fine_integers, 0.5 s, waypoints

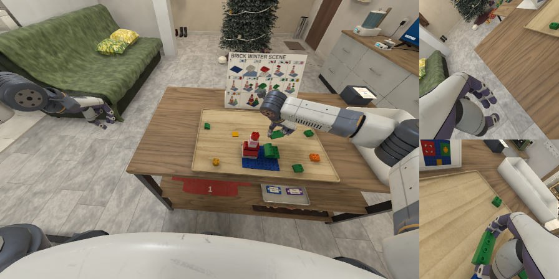R 581 -266 875, 0 0 -100, 34 -94 0, 57, tips 15 12 124, 24 84 125, 6 84 125, -10 42 56, -22 42 51. L 469 430 990, 0 0 -100, -99 17 0, 16, tips 15 -31 124, 24 -62 126, 6 -62 125, -10 -40 66, -22 -39 60. Base. Head 5 51. Camera 126 7 1365, 62 5 -78, 9 -100 0
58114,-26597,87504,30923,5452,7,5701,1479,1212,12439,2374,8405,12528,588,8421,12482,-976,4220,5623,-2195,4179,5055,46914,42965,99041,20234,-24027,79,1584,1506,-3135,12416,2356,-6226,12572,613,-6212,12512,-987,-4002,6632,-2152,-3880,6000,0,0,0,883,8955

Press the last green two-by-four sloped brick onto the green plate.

54005,-26348,88966,27899,14528,-85,4211,1914,5629,11036,2145,6009,12128,530,6119,11886,-981,4262,5577,-2147,4142,5128,46856,42960,99065,20180,-24098,-4,1673,1539,-3170,12449,2358,-6221,12574,614,-6289,12574,-996,-3990,6610,-2144,-3942,5967,2,-8,-4,886,8956
